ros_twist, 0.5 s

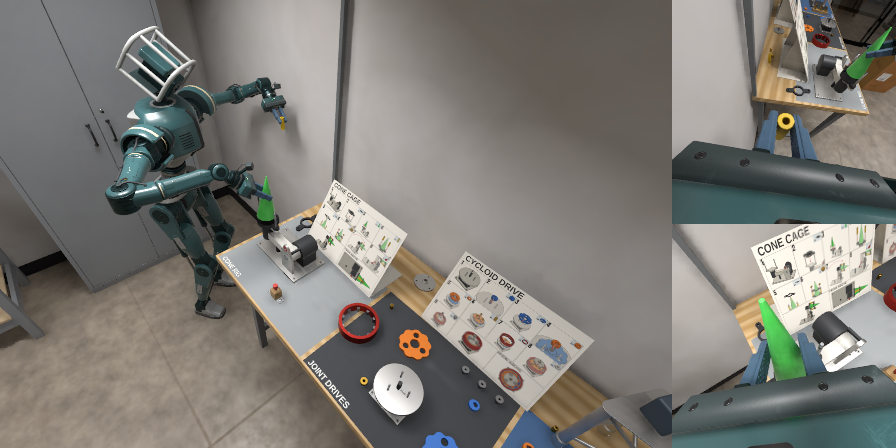R 527 -247 278, 72 33 -61, 44 -90 5, 39. L 462 248 351, 57 -58 -58, -72 -70 0, 19. Base. Camera 893 -1258 1088, -7 74 -67, 99 13 5

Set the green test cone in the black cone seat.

right_twist: {linear: {x: 0.004, y: 0.000, z: -0.018}, angular: {x: -0.02, y: 0.00, z: 0.00}}
right_gripper: {position: 0.025}
left_twist: {linear: {x: 0.000, y: 0.000, z: 0.000}, angular: {x: 0.00, y: 0.00, z: 0.00}}
left_gripper: {position: 0.009}
cmd_vel: {linear: {x: 0.000, y: 0.000}, angular: {z: 0.000}}
